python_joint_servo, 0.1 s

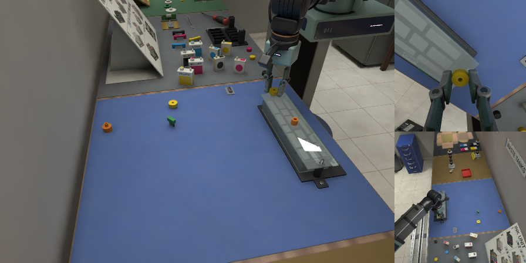R joints 43 95 78 79 0 -95 2, 496 -422 63, 0 0 -100, -72 -70 0, 25. Torso joints 567. Base. Camera 1093 -734 480, -74 11 -66, 17 98 -2
arm.servo_j([0.758, 1.662, 0.078, 0.079, 0.000, -1.661, 0.040])
arm.gripper.move(0.025)
torso.move(0.567)
base.move(0.000, 0.000, 0.000)

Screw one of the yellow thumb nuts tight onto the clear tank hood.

arm.servo_j([0.758, 1.662, 0.078, 0.078, 0.000, -1.661, 0.686])
arm.gripper.move(0.015)
